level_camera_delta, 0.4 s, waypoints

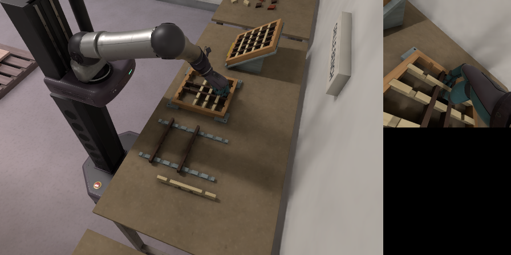R 134 869 845, 7 100 -3, 92 -7 -38, 12, tips 15 33 124, 24 59 126, 7 60 126, -10 42 56, -22 40 53. Base. Camera 1697, 0 80 60, 100 0 0

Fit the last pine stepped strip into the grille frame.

R499478495500502500520t500491500i499511500m499511500r500499506l500499505 B500500500
